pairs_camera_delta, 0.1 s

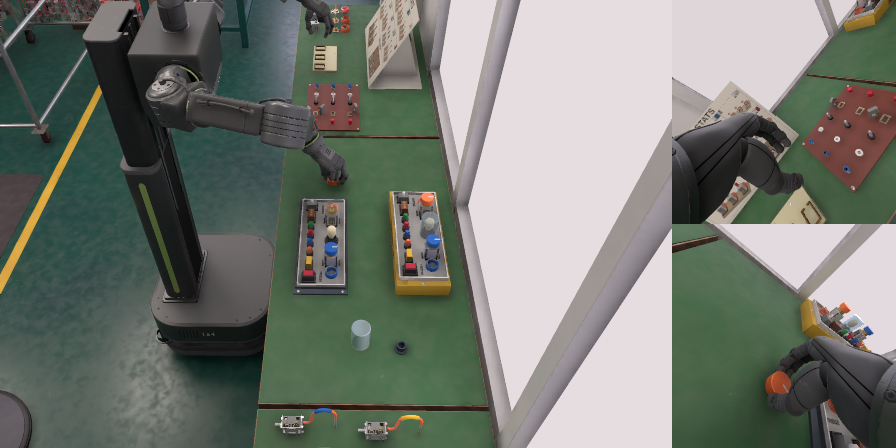R -8 -128 1575, 0 68 73, 94 26 -24, 25, tips 12 20 104, 20 57 106, 6 59 105, -8 34 52, -17 33 47. L -55 -608 1784, -1 68 73, -96 -20 17, 36, tips 13 -15 105, 20 -64 106, 6 -64 105, -9 -34 55, -18 -33 50. Base. Camera 1090, 1 -68 -74

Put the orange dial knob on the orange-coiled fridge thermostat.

R: position x=+0 y=-19 z=-20 grip=-15 thumb thumb_x=+2 thumb_y=+20 thumb_z=-6 index index_x=-2 index_y=-11 index_z=-3 middle middle_x=+0 middle_y=-9 middle_z=-3 ring ring_x=+0 ring_y=+0 ring_z=-1 little little_x=+0 little_y=-1 little_z=-1 | L: position x=+0 y=+0 z=+0 grip=+1 thumb thumb_x=-1 thumb_y=+1 thumb_z=+0 ring ring_x=+0 ring_y=+0 ring_z=+0 little little_x=+0 little_y=+0 little_z=+0 | base forward=+0 left=+0 turn_left=+0.0
